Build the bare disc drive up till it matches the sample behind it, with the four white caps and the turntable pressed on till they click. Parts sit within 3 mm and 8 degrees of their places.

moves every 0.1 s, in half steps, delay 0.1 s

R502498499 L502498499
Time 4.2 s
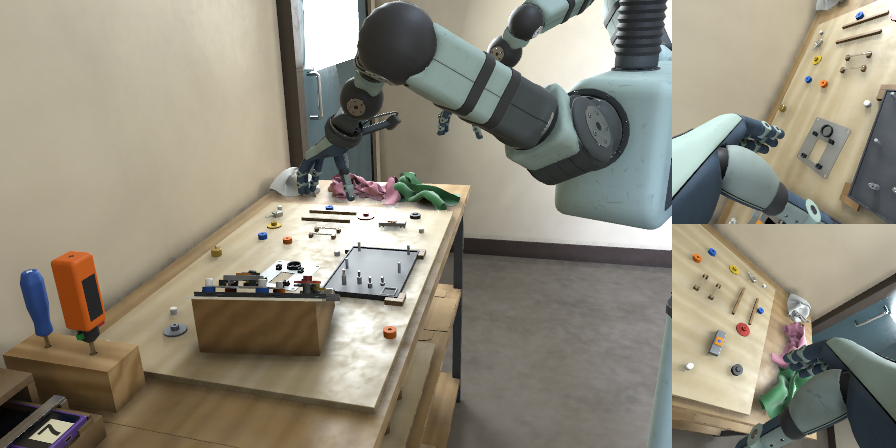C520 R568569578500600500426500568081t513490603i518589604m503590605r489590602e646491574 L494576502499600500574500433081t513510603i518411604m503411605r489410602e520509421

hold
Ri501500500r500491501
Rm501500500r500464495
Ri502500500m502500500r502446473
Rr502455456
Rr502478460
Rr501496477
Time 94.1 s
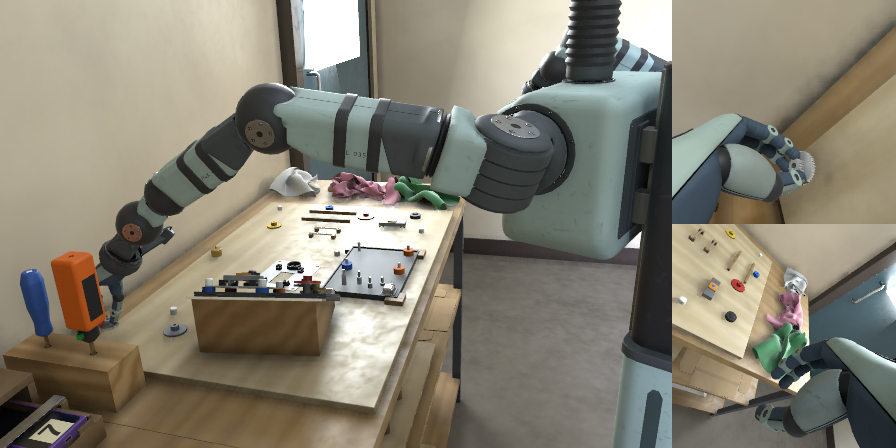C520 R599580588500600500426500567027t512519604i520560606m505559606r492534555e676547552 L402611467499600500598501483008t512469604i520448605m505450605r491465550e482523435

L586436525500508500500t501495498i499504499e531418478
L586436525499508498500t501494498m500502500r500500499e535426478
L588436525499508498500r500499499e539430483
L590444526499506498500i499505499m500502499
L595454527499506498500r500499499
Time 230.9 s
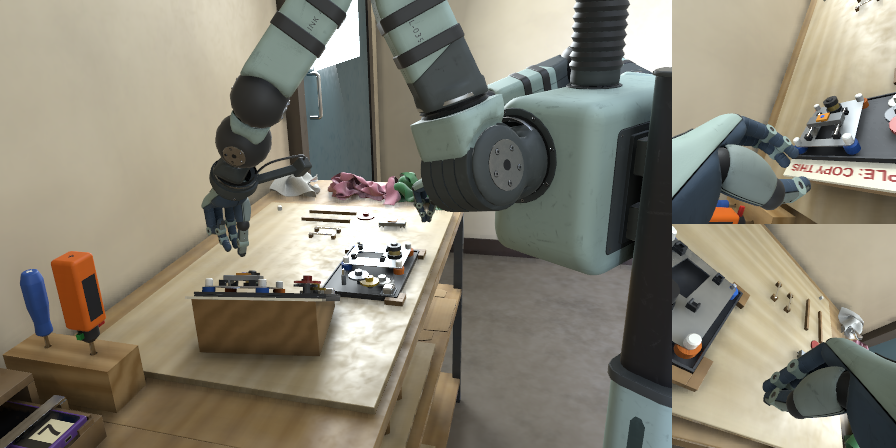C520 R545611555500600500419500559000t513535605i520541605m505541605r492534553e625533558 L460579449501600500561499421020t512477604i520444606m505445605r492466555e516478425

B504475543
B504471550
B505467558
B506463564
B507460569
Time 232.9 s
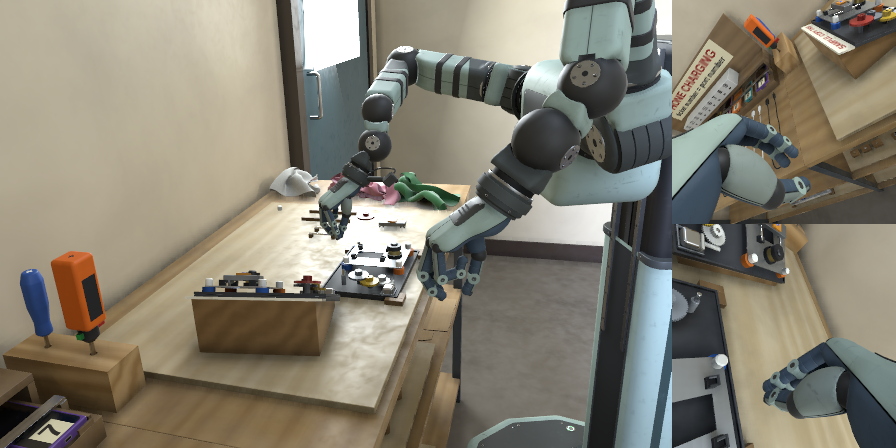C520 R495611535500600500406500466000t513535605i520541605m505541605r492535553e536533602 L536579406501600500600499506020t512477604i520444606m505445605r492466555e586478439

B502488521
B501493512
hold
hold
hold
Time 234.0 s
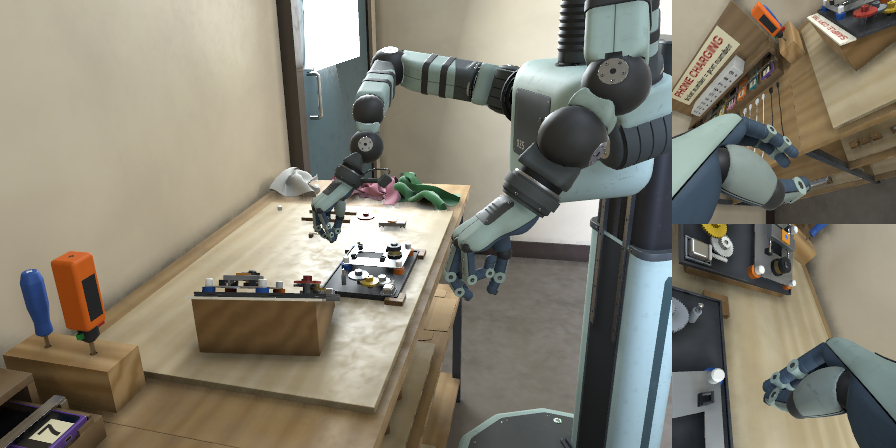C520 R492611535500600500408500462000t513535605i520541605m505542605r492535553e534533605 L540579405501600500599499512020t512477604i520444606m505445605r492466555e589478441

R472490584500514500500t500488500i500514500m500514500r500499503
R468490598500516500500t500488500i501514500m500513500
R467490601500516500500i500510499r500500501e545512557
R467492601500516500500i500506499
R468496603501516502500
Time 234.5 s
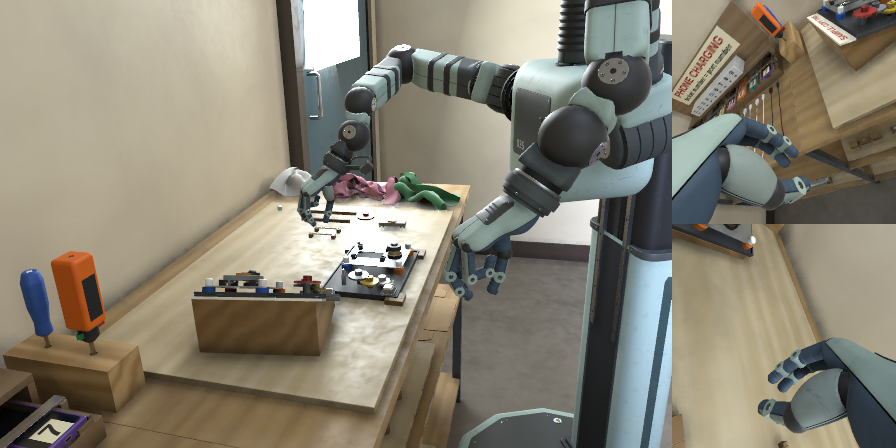C520 R484608559500600500403500475020t512523604i520555606m505556605r492534556e545535620 L541579405501600500599499512020t512477604i520444606m505445605r492466555e589478441

R466498603501516502500
R466500603500518500500
R467502601500516500500
R467508601500516500500
R466510599501516502500
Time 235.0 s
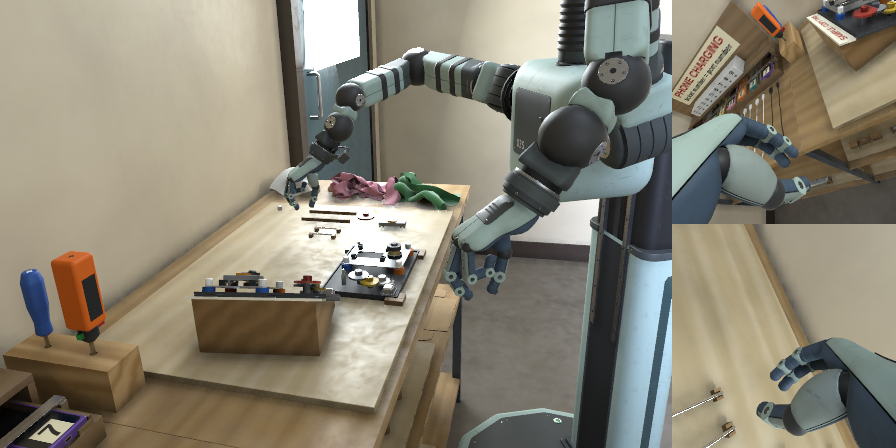C520 R474609587500600500401500490022t512522604i520557605m505557605r492534556e553537627 L541579405501600500599499512020t512477604i520444606m505445605r492466555e589478441

R467514601501516502500e504520507
R467516601500516500500
R469518600500518500500
R468518596501516502500
R468520592501516502500
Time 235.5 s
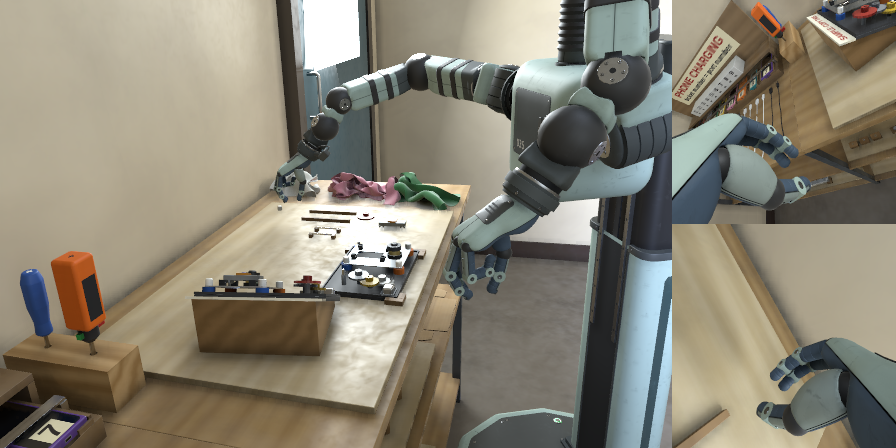C520 R465613614500600500400500505022t512522604i520557605m505557605r492534556e553541627 L540579406501600500599499512020t512477604i520444606m505445605r492466555e589478441

R473518580500514500500
R480512563500510500500
R487510546503508501500
R492508528
R498504513500502500500
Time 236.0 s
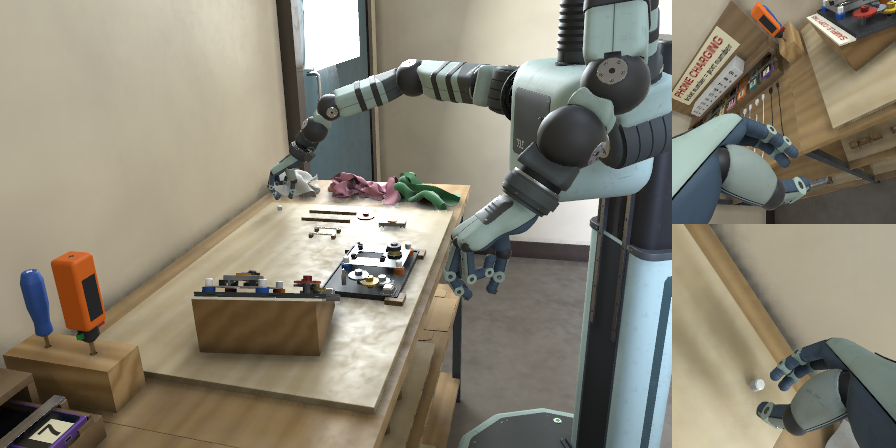C520 R459618632500600500401500515022t512522604i520557605m505557605r492534556e548543623 L540579406501600500599499512020t512477604i520444606m505445605r492466555e589478441

hold
hold
hold
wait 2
R501496496
hold
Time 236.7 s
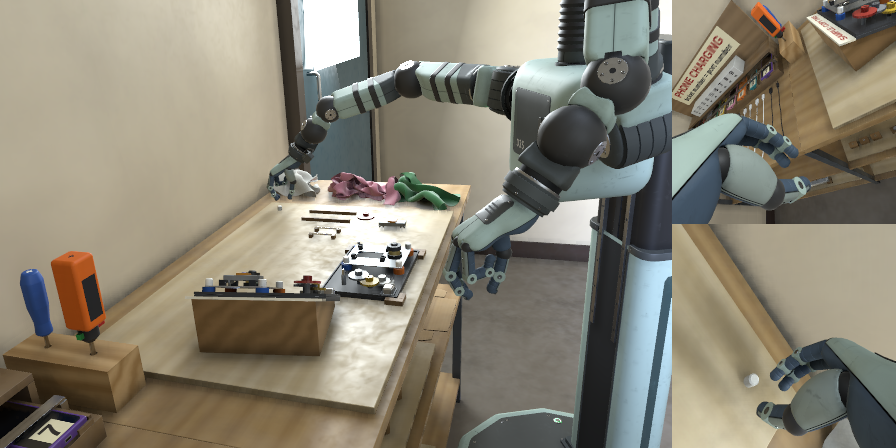C520 R458618633500600500401500516022t512522604i520557605m505557605r492534556e547543623 L540579406501600500599499512020t512477604i520444606m505445605r492466555e589478441

hold
R504498499
hold
hold
R498500492
R493500485
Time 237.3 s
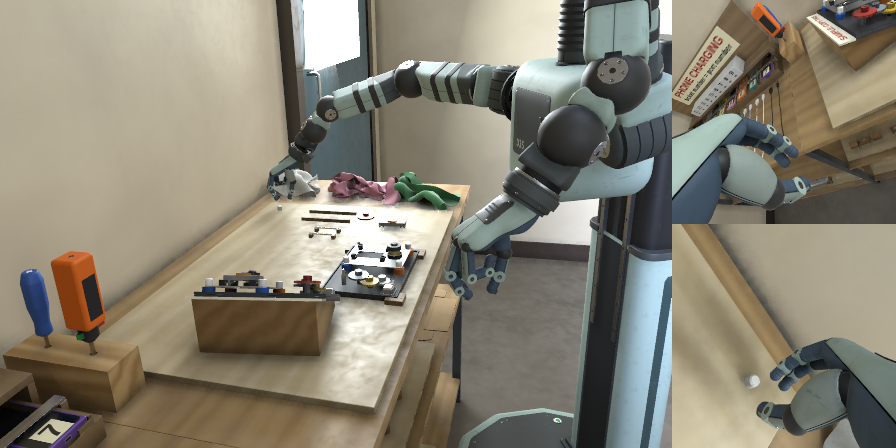C520 R458618633500600500401500516022t512522604i520557605m505557605r492534556e547543623 L541579406501600500599499512020t512477604i520444606m505445605r492466555e589478441

R492500482
R492502482501502502500
R496508489
R501514496
R502518499
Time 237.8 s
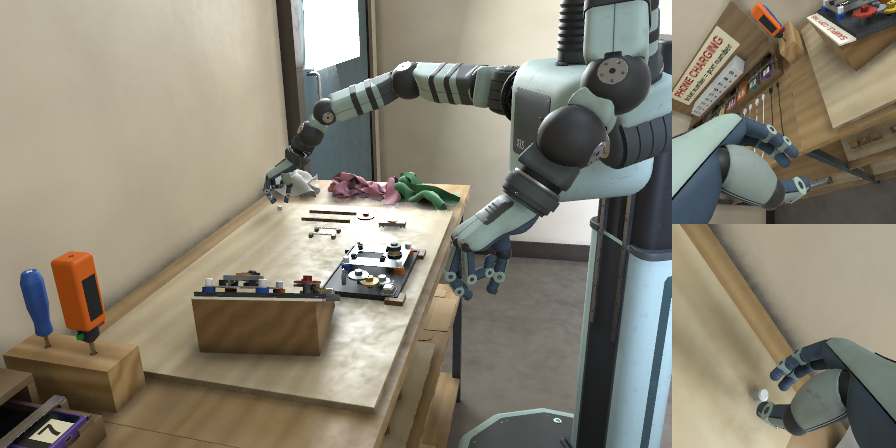C520 R456620629500600500401500516022t512522604i520557605m505557605r492534556e545544621 L540579405501600500599499512020t512477604i520444606m505445605r492466555e589478441

R502518499
R502514499
R502510499
R504506499
hold
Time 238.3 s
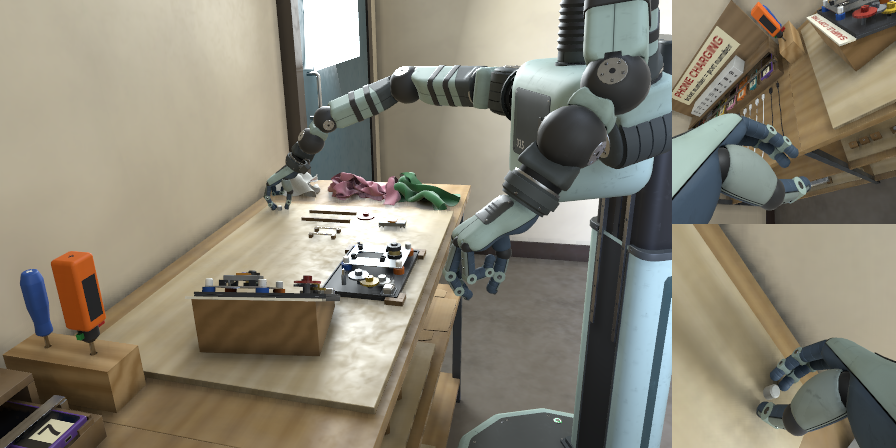C520 R456624630500600500401500516023t512522604i520557605m505557605r492534556e544546620 L540579405501600500599499512020t512477604i520444606m505445605r492466555e589478441

hold
hold
R499500498t500503500i500497500m500497500
R497498499t500504500i500495500m500495500
Rt501505500
Rt501505500i500495500m500495500
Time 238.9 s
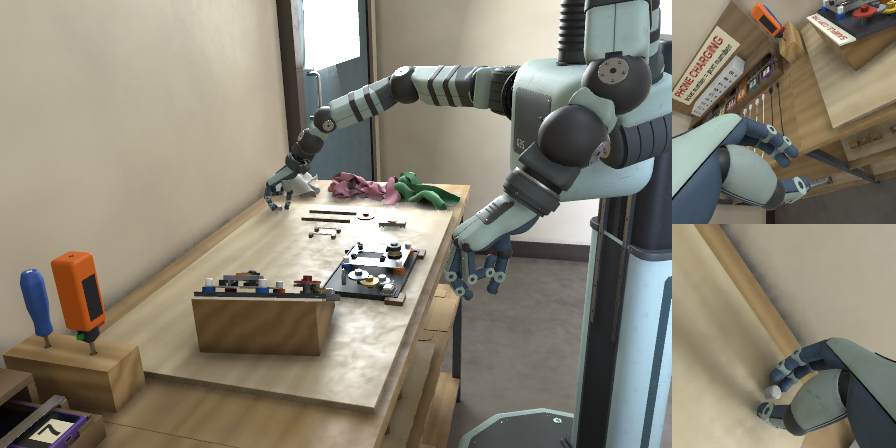C520 R456624629500600500401500516017t512524604i520554605m505553605r492534556e544546620 L541579405501600500599499512020t512477604i520444606m505445605r492466555e589478441

Rt501505500i500495500m500495500
Rt501505500i500495500m500495500
Rt500506500i500495500m500495500
Rt500506500i500495500m500495500
Rt500501500i500494500m500499500
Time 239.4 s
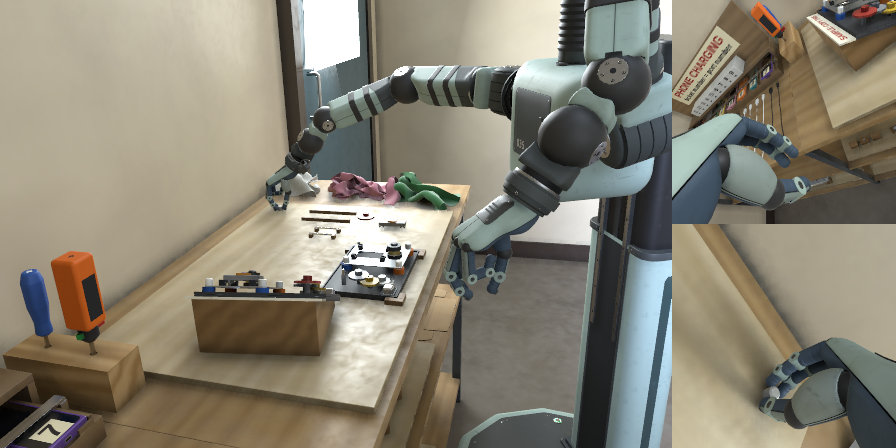C520 R456624629500600500401500516008t512527605i520548606m505547606r492534556e544546620 L541579405501600500599499512020t512477604i520444606m505445605r492466555e589478441

Rt501506498i499498499m500498499
Rt501510496i498497498m500497497r500500498
Rt501512496m500496497
R502492499m500496498r500500497
R502484499i499496498
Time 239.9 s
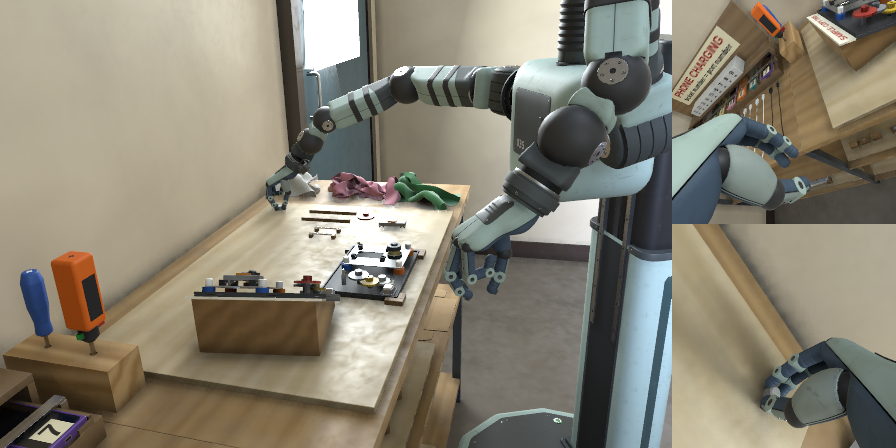C520 R456624629500600500401500516005t513529604i520547605m505546605r492534554e544546620 L541579405501600500599499512020t512477604i520444606m505445605r492466555e589478441

R502476499t500509497i499495498r500500498
R504470499r500500498
R504470499
R504476499r500500498
R502484499
